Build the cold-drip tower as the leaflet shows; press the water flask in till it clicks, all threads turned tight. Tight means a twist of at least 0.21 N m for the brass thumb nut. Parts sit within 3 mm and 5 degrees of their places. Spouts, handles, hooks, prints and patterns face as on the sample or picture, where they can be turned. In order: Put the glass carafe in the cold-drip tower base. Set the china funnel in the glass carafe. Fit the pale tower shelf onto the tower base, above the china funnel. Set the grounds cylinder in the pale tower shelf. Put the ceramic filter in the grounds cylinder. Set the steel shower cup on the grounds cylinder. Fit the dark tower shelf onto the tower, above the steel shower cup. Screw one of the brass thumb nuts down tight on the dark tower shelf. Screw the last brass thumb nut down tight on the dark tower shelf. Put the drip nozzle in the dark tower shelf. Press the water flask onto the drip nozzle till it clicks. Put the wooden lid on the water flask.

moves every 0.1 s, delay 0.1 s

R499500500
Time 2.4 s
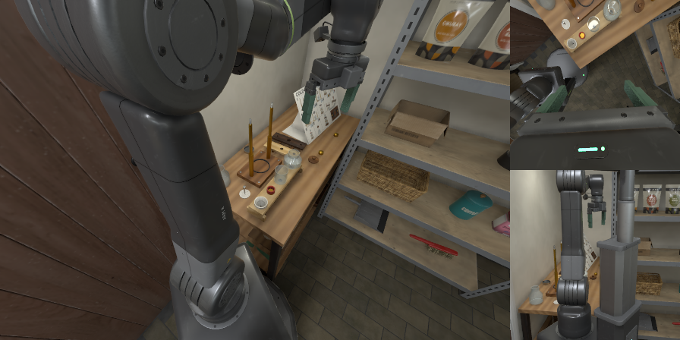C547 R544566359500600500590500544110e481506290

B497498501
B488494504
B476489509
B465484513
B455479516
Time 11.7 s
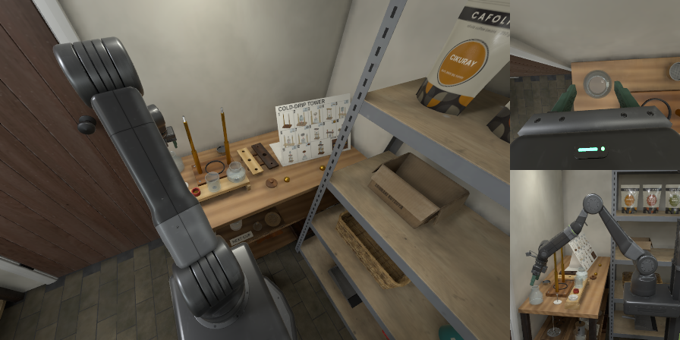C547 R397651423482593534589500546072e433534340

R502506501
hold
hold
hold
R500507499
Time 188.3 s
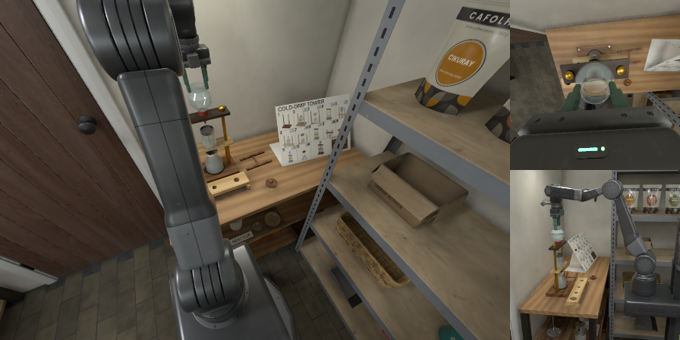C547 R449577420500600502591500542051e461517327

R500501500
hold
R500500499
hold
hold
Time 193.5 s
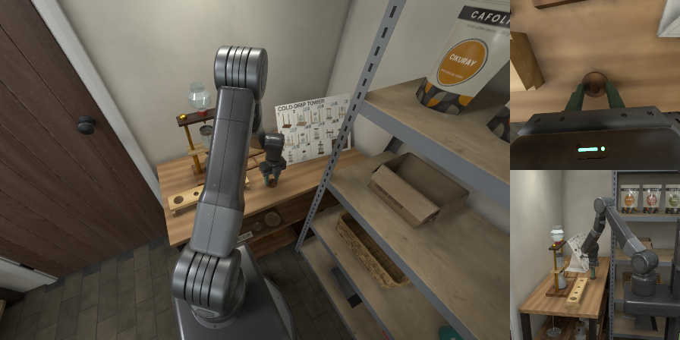C547 R519679398500600500591500543040e493541359

R500499499501500500500
R499498499501500500460
hold
hold
hold
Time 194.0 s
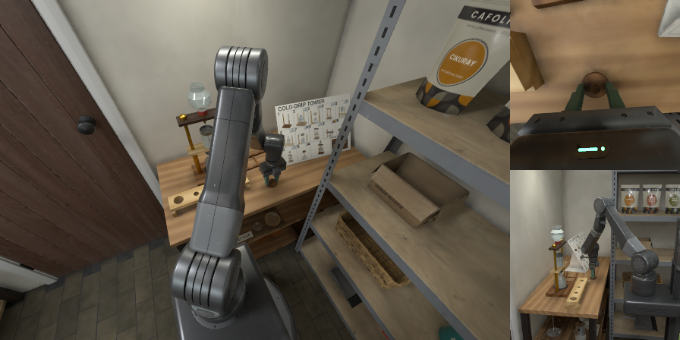C547 R519679398500600500590500543024e493541359

hold
hold
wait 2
R500490499
R499478499
R495464500
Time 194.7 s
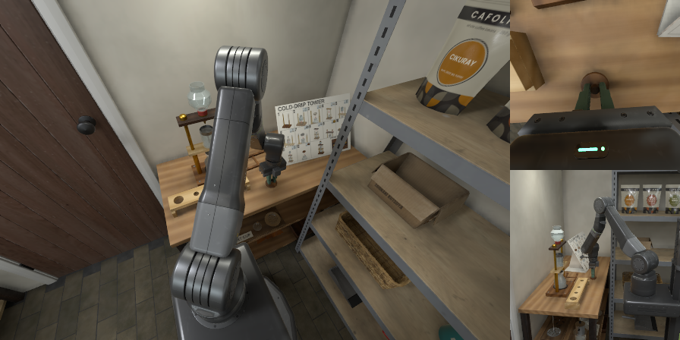C547 R519677398500600501590500543016e492538356

R490455501
R485450503
R480449504
R478450505
R477451505
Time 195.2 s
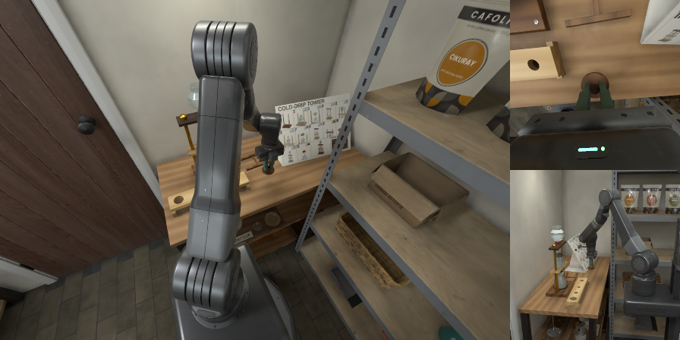C547 R512652400500600501590499543016e485524341

R476451505
R475451506
R475451506
R476451506
R476451506
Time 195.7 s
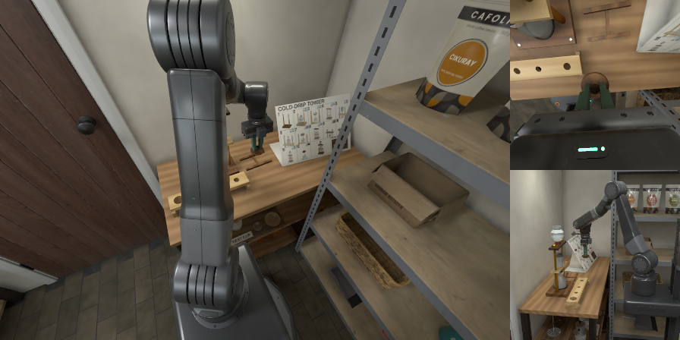C547 R499626404500600501591499543016e478516327

R476451506
R477451506
R477451506
R476451506
R476452506
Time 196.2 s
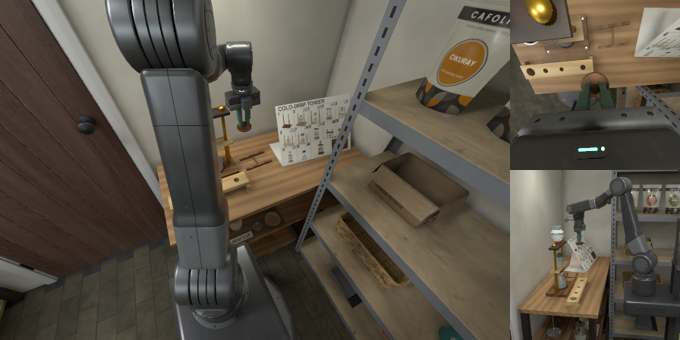C547 R487600407500600501591500543016e474513319

R476452507
R476451507
R475452507
R473454508
R469458510
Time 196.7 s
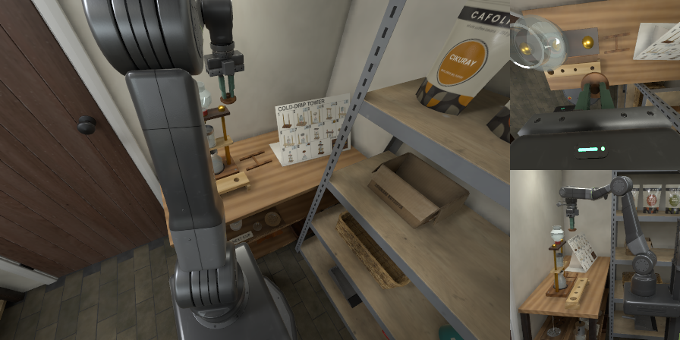C547 R473574411500600500590500543016e470513319

R464464511
R458477512
R457489513
R465500511
R477506506
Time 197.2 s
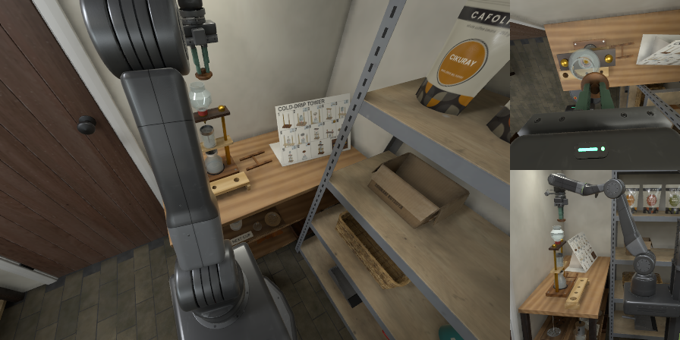C547 R453561418501600500590499543016e462517327

R490505502
R497502500
hold
hold
R501505498
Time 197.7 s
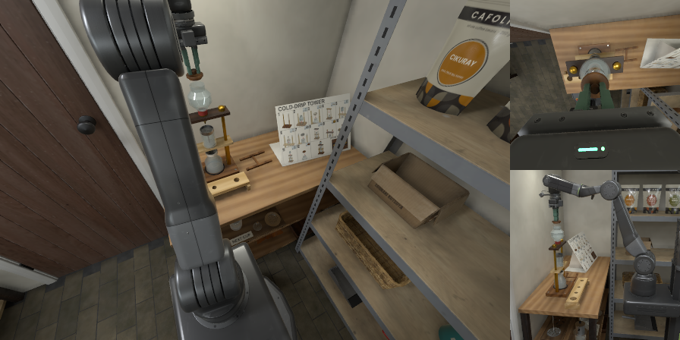C547 R449563419500600500590500543016e461518328

R501511498
R501513499500499500500
R500511499
R500509499
R500507498
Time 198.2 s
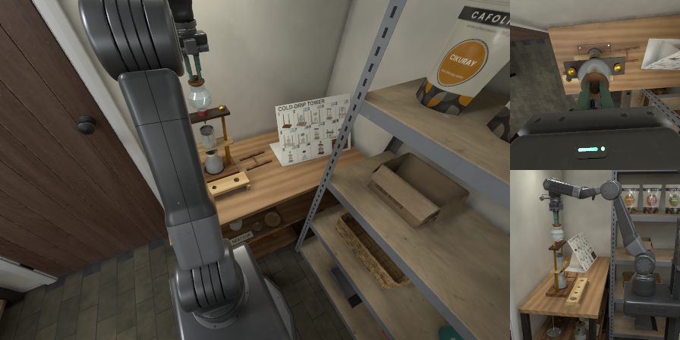C547 R449569419500600500590500543016e461517327

hold
R500501499
hold
hold
R500500499500500500520
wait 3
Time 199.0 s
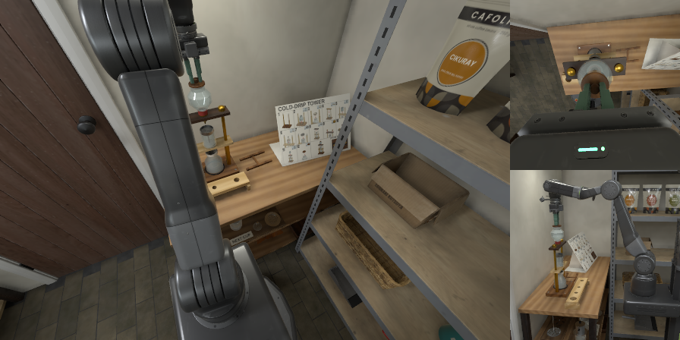C547 R449570419500600500590500543016e461517327

hold
hold
R500495498
R500487499
R501481497
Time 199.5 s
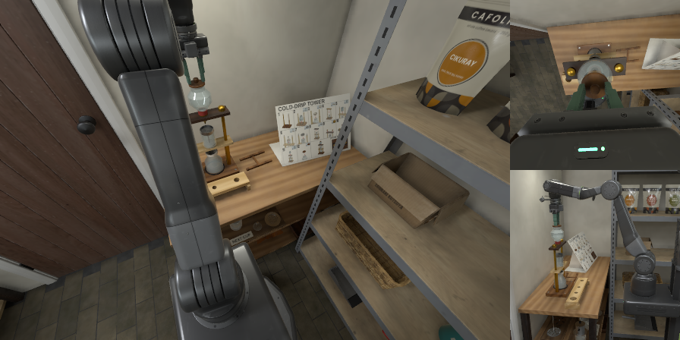C547 R449569419500600500590500543036e461517327

R503480493
R508483483500500500534
R513487472
R517490463
R517492461
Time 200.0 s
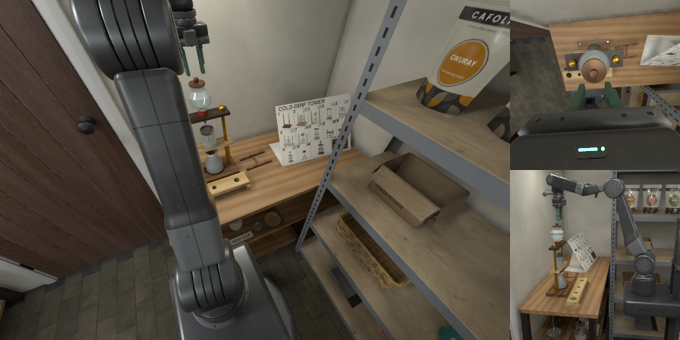C547 R453561411500600500590500543038e465512317

R515495466
R511497475
R507499485
hold
R500500498
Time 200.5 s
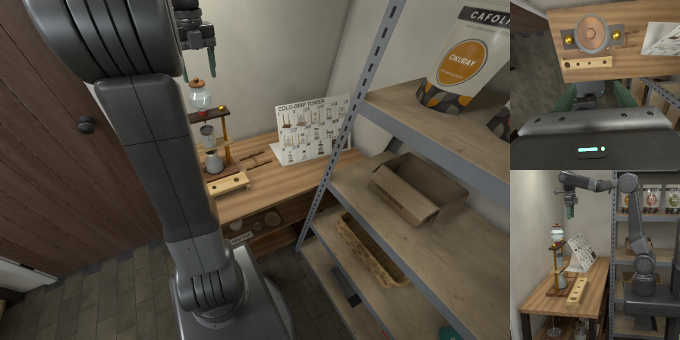C547 R459559398500600500590500543070e469509306

hold
R500499499
hold
hold
hold
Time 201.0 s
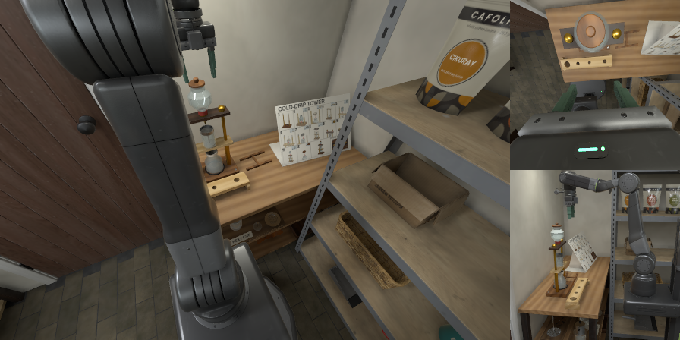C547 R459559398500600500590500543070e469509306

hold
hold
hold
hold
hold
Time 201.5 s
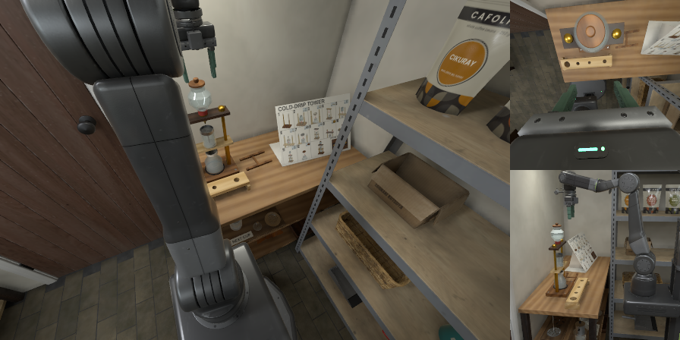C547 R459559398500600500590500543070e469509306

done
